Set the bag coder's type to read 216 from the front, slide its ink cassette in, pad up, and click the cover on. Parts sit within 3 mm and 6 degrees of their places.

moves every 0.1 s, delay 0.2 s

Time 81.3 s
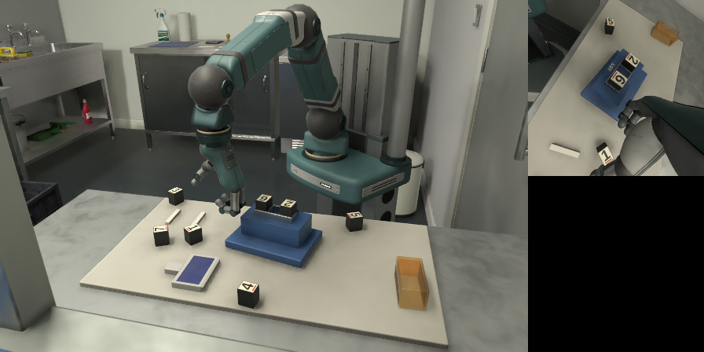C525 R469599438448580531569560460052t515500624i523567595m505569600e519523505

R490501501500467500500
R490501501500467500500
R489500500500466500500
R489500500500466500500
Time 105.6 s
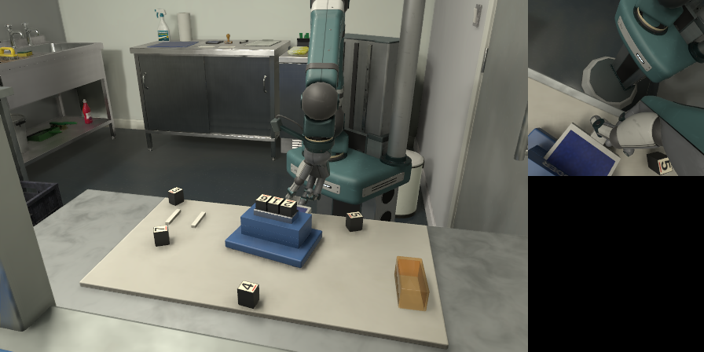C525 R519613453469584456544554572000t558551612i521543619m506533587e540510529

R490502482
R490501482
R491501483
R493501486
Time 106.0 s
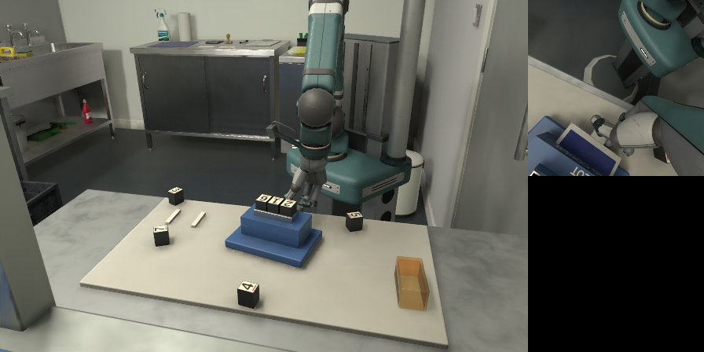C525 R516615447469584456544554572000t558551612i521543619m506533587e538512522

R495501490
R497500494
hold
hold
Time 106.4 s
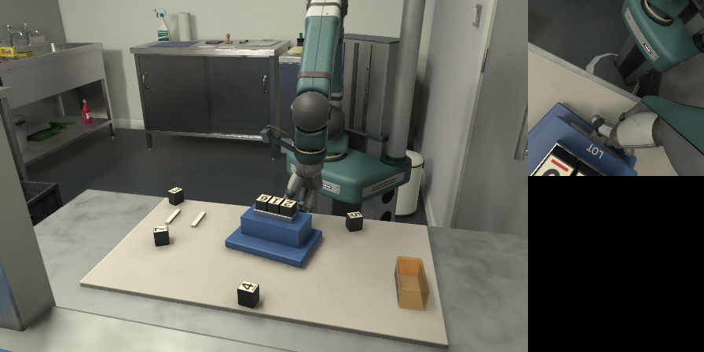C525 R514615442469584456544554571000t558551612i521543618m506533587e537513519

Rt500495503i500500499
Rt516471501i499500498
Rt513467503
Rt514467499i499499498
Rt516478493i500499500
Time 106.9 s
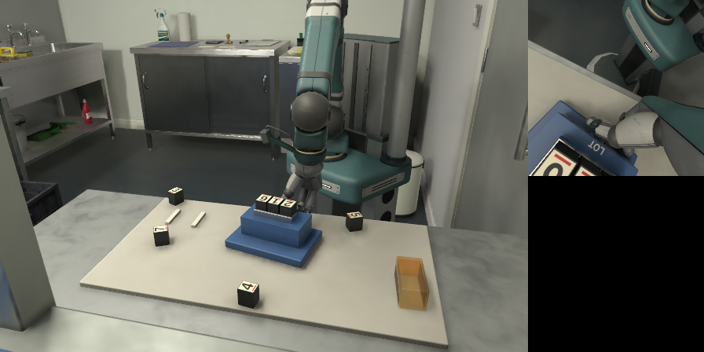C525 R514615442469584456544554571000t568536614i520543617m506533587e537513519

Rt518482489i501500501
Rt518486487
Rt515490488
Rt507489494i500500501
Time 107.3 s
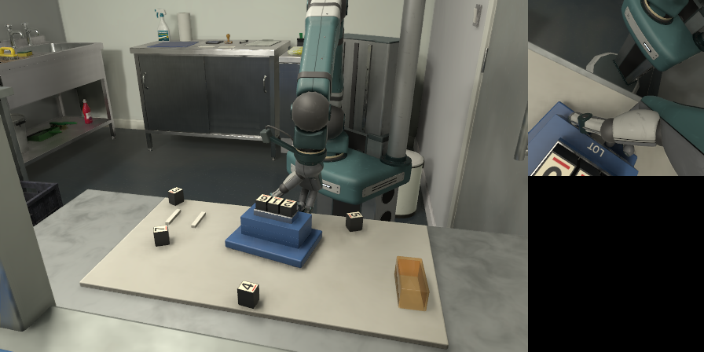C525 R514615442468584456545555571000t588525603i520543617m506533587e537513519

Rt498489501
Rt494492504
Rt494494505i499499500
hold
